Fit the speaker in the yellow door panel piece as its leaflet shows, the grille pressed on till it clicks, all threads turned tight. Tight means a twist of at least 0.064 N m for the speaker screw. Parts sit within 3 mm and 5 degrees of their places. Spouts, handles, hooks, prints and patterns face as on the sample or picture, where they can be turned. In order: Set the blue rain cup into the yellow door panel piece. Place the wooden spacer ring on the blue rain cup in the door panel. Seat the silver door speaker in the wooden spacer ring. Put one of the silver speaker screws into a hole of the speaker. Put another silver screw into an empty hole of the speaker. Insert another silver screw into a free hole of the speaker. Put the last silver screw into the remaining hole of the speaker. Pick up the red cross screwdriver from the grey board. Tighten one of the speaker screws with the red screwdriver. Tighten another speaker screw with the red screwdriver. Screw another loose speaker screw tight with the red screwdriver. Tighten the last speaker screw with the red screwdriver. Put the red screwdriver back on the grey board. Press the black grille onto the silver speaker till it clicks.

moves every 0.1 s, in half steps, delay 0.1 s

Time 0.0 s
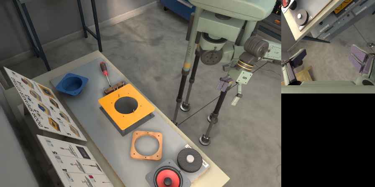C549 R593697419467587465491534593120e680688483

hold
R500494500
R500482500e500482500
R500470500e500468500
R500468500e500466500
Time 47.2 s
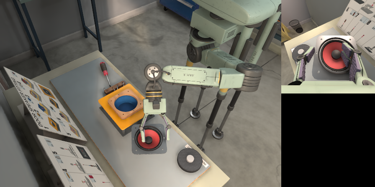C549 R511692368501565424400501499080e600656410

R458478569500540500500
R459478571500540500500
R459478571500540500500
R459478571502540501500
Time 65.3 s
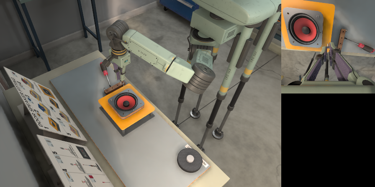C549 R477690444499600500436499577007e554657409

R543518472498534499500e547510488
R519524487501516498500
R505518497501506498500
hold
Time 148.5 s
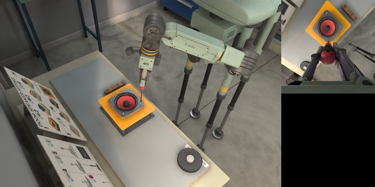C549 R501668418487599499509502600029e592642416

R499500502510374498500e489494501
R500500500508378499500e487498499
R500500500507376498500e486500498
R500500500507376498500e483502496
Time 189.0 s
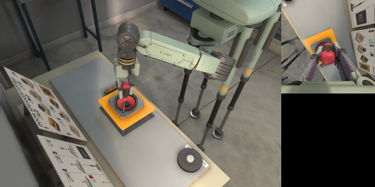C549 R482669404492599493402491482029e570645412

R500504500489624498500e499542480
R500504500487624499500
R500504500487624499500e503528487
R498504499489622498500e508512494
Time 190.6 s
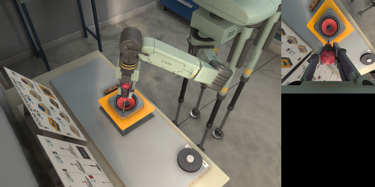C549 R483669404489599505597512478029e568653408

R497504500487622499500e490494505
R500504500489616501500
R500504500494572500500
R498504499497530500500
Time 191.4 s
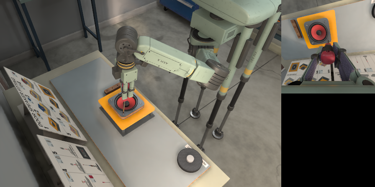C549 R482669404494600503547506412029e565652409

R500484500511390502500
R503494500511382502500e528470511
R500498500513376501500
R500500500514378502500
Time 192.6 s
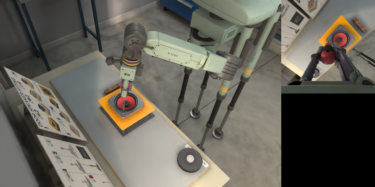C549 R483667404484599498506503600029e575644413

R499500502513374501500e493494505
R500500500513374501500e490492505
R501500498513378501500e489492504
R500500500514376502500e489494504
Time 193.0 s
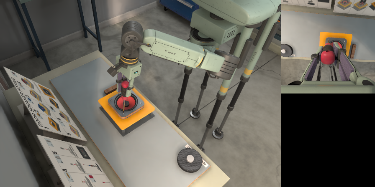C549 R482667404487599494427495568029e573643413

R500500500514374502500e486496504
R500500500513376501500e485498502
R500500500513374501500
R500500500513382501500e486498501
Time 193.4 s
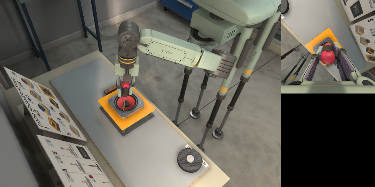C549 R482668404492599494402491485029e571642414

R500498500507422501500
R498500499503472500500
hold
R502500501500500500500
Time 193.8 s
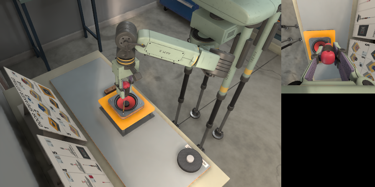C549 R482668404494600495418493443029e569642414

hold
hold
R499506502
R497514500500508500500
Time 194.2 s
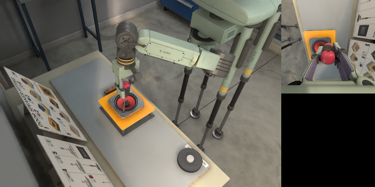C549 R482668404494600495418492443029e569642414

R498512499494548500500
R500506500490592499500e500532482
R500506500489616498500
R500506500489624498500
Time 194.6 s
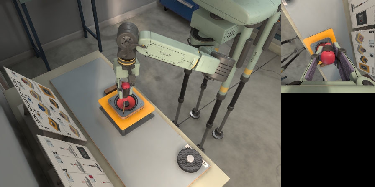C549 R482669404492599493402491483029e570645412

R500506500489622498500
R500506500489622498500
R498506499489624498500e506522490
R498506499489624498500e508514494
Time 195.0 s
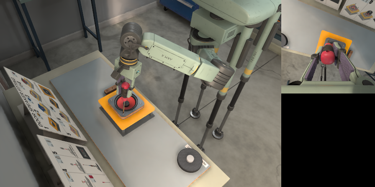C549 R482669404487599493424495565029e570652409

R501506498489622498500
R500504500487624499500e508508497
R498504499487624499500
R498504499487624499500e503500500
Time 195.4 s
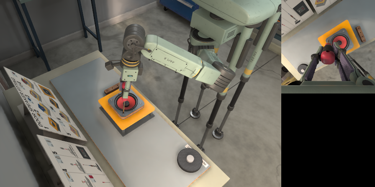C549 R483669404484599497501503600029e571654408

R498504499487624499500
R498504499487618499500e500494503
R498504499490592499500
R498504499494560500500e500498500
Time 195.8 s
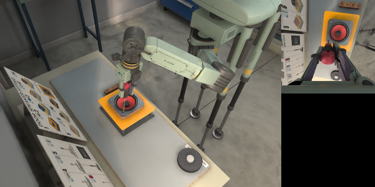C549 R483669404485599502575510565029e570654408

R498504499494546500500
R500504500494542500500
R500504500494540500500
R498504499496544499500e497496503
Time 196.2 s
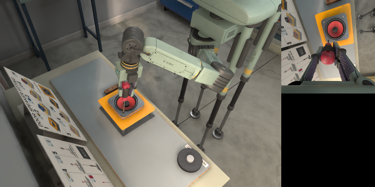C549 R483669404486599503593512536029e570654408

R498504499493572499500e495494503
R498504499490604499500e493492505
R498504499487620499500e489494504
R497504500487622499500e487498502
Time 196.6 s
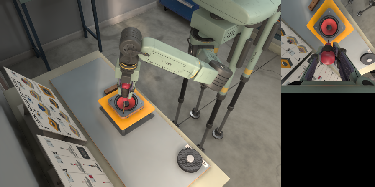C549 R483669404489599505597512478029e568653408

R499504502487620499500e492494503
R498504499489614501500
R498504499494574500500
hold
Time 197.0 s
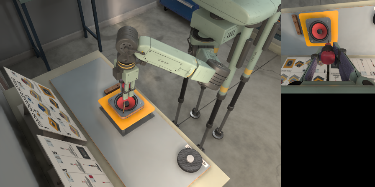C549 R483669404493600503550506413029e566652409

R499504502500506500500
hold
hold
R500492500504458501500
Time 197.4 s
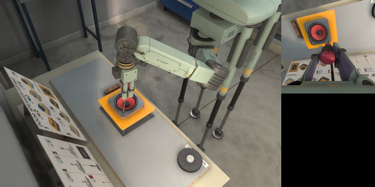C549 R482669404494600502545505411029e565653409

R500484500510416501500
R500484500511392502500e521470513
R500492500511384502500e528468514
R501498498513378501500
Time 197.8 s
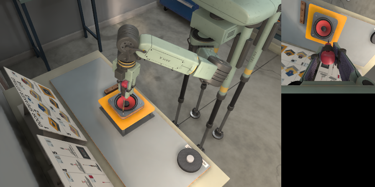C549 R482667404491599504587510451029e567649410

R503500500514376502500
R502500501514374502500e528480511
R500500500513376501500e520488507
R500500500513376501500e511500499
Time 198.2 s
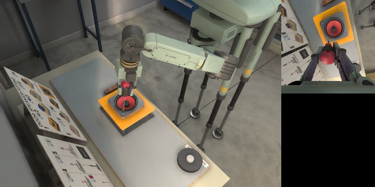C549 R483667404486599504592512538029e573644413

R500500500513376501500e510504498
R500500500514376502500e507504498
R500500500513374501500e500506497
R500500500513376501500e500500500
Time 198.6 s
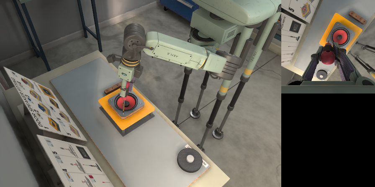C549 R482667404484599499528506596029e575644413

R499500502513376501500e494500500
R500498500513376501500e493498502
R500500500513374501500e490498502
R500500500513376501500e492494503
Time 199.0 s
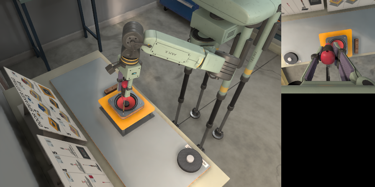C549 R482668404486599494443497582029e574644413

R500500500513376501500e489494504
R500500500513376501500e491488508
R500500500513374501500e486496504
R500500500511374502500
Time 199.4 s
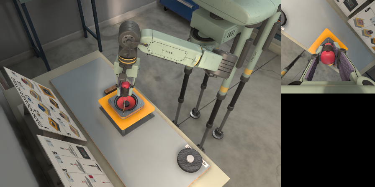C549 R482668404491599493401492506029e572642414

R500500500511384502500e489502501
R500498500507426501500
Re492512493
R500500500
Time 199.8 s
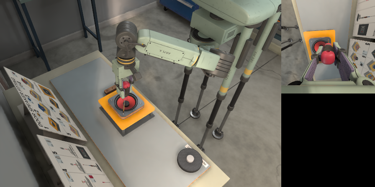C549 R482668404494600495418492443029e569642414

R502500501500500500500
hold
hold
R498508499
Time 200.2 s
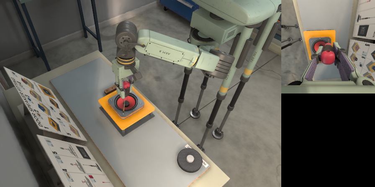C549 R482668404494600495418492443029e569643414

R498516499500508500500
R500514500496548499500
R500506500490594499500
R500506500489618498500
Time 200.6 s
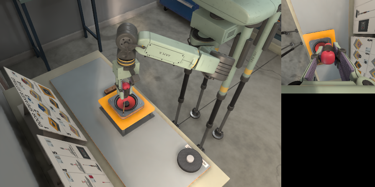C549 R482669404493600494408491462029e569644413

R498506499489622498500
R500506500489624498500
R500506500487626499500
R500506500487626499500e508520491
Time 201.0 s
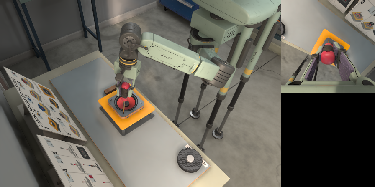C549 R482669404488599493412493546029e570650410

R498506499489624498500
R498506499487622497500e507512495
R498506499486624498500e505506497
R500506500487624499500e504508495
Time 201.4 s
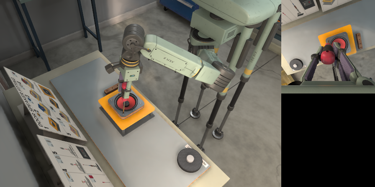C549 R482669404484599496480501598029e571654408

R498506499487622499500e501502498
R498506499486624498500
R498506499486622498500e494500500
R498506499487622499500e492500501
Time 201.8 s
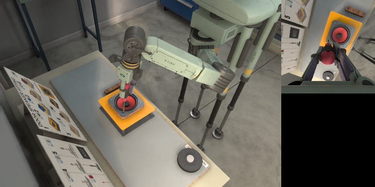C549 R483670404484599501562509578029e571655408

R498506499487624499500e495492503
R498506499487624499500e489498501
R498506499486622498500e490490505
R498506499487624499500e489496504
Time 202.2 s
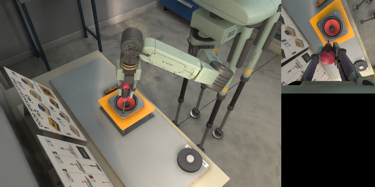C549 R483670404488599505599512501029e569653408

R497506500487624499500e490494505
R497506500487624499500e492496503
R497506500487616499500
R498506499492576501500
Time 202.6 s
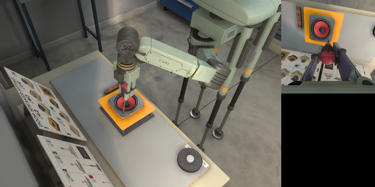C549 R483670404493600504564508424029e566652409

R498506499497530500500
hold
R499506502500502500500
R499504502500494500500
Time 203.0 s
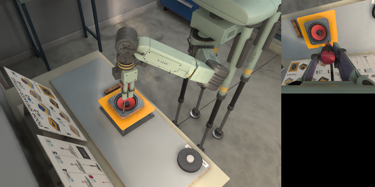C549 R483670404494600503546506411029e565653409

R500494500504460501500
R500484500509422502500
R500484500511396502500
R500492500513382501500
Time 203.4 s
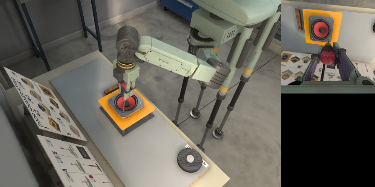C549 R482668404492600504575509434029e566651410

R500500500513378501500
R500500500513376501500e531466516
R502500501513374501500
R502498501513378501500e520486507
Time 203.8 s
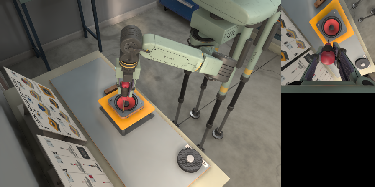C549 R482668404487599504598512517029e571645412

R500500500514376502500e511508496
R500500497514378502500e510504498
R500500500513378501500e506502500
R500498503513376501500e500504497
